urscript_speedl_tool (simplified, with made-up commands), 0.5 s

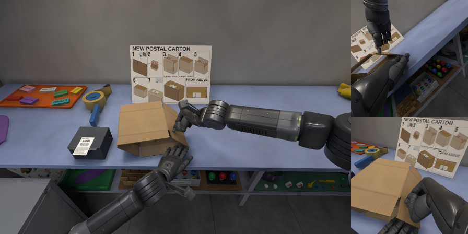R -1 486 480, -53 85 -5, -9 0 100, 0, tips 21 44 80, 18 41 121, 6 43 74, -10 40 66, -22 39 60. L 13 596 351, 18 96 23, -28 28 -92, 30, tips 55 -104 74, 27 -144 97, 4 -153 102, -17 -145 98, -40 -123 85. Base. Head -2 37. Camera 1360, 0 66 75, 100 0 0

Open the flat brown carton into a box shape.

right: speedl(in_tool([-0.083, 0.001, -0.097, 0.00, 0.00, 0.00]), a=5)
right: rq_move(255)
right: set_thumb([0.000, 0.000, 0.000])
right: set_index([0.000, 0.005, 0.001])
right: set_middle([0.000, 0.000, 0.000])
right: set_ring([0.000, 0.000, 0.000])
right: set_little([0.000, 0.000, 0.000])
left: speedl(in_tool([0.000, 0.000, 0.000, 0.00, 0.00, 0.00]), a=5)
left: rq_move(180)
left: set_thumb([0.000, 0.000, 0.000])
left: set_index([0.000, 0.000, 0.000])
left: set_middle([0.000, 0.000, 0.000])
left: set_ring([0.000, 0.000, -0.002])
left: set_little([0.000, 0.000, 0.000])
set_base([0.000, 0.000, 0.000])
set_head([0.00, 0.00])
